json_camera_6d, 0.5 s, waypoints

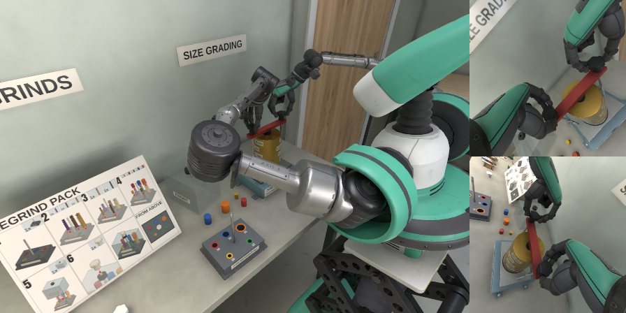R 184 -170 990, 7 82 56, -100 7 1, 28, tips 13 26 124, 24 70 125, 6 68 124, -10 40 62, -21 39 56. L 65 -110 907, 4 83 56, 42 49 -76, 28, tips 16 -26 124, 23 -68 125, 6 -70 125, -10 -40 62, -21 -39 56. Base. Camera 712, -5 -82 -56
{"right": {"position": [0.184, -0.170, 0.990], "rotation": [0.029, 0.564, -0.826, -0.997, 0.071, 0.014], "gripper": 0.028, "thumb": [0.013, 0.026, 0.124], "index": [0.024, 0.070, 0.125], "middle": [0.006, 0.068, 0.124], "ring": [-0.010, 0.040, 0.062], "little": [-0.021, 0.039, 0.056]}, "left": {"position": [0.065, -0.110, 0.907], "rotation": [0.908, -0.267, 0.324, 0.418, 0.495, -0.762], "gripper": 0.028, "thumb": [0.016, -0.026, 0.124], "index": [0.023, -0.068, 0.125], "middle": [0.006, -0.070, 0.125], "ring": [-0.010, -0.040, 0.062], "little": [-0.021, -0.039, 0.056]}, "base": [0.000, 0.000, 0.000]}

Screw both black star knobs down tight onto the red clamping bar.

{"right": {"position": [0.185, -0.170, 0.990], "rotation": [-0.870, 0.317, -0.377, -0.490, -0.471, 0.734], "gripper": 0.013, "thumb": [0.018, 0.045, 0.119], "index": [0.023, 0.059, 0.122], "middle": [0.006, 0.060, 0.122], "ring": [-0.010, 0.041, 0.058], "little": [-0.021, 0.040, 0.053]}, "left": {"position": [0.064, -0.110, 0.907], "rotation": [0.795, 0.310, -0.521, -0.604, 0.475, -0.639], "gripper": 0.014, "thumb": [0.017, -0.042, 0.120], "index": [0.022, -0.060, 0.123], "middle": [0.006, -0.059, 0.122], "ring": [-0.010, -0.040, 0.058], "little": [-0.021, -0.040, 0.053]}, "base": [0.000, -0.001, -0.001]}
